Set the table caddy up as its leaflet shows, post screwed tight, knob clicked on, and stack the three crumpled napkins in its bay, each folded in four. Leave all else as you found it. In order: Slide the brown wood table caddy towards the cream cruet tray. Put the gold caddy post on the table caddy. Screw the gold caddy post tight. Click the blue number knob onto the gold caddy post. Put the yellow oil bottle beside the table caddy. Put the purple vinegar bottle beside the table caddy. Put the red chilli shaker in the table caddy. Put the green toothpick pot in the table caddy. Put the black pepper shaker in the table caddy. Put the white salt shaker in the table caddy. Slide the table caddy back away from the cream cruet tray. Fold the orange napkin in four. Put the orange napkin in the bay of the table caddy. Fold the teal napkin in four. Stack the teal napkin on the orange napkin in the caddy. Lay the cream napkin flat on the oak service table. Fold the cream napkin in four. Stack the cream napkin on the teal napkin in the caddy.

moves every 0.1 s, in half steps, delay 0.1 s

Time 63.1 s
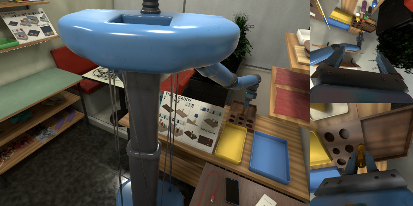C534 R681701536500600499553501585027e616624494 L541621563583553484519500598094e469645519

R496508501502556501500
R496508501502520501500
hold
hold
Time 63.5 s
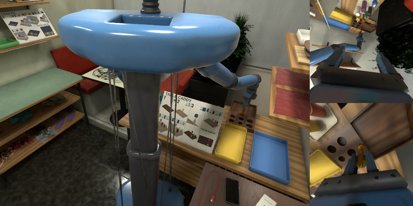C534 R681701536500600499579501562027e616624494 L541621563583553484519500598094e469645519

R496508501503542499500
R496508501503578499500
R497506501502556501500
R497506501502520501500
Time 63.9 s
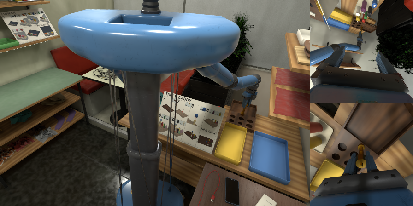C534 R681701536500600499595500531027e616624494 L541621563583553484519500598094e469645519

hold
hold
R497506501503542499500
R497506501503578499500
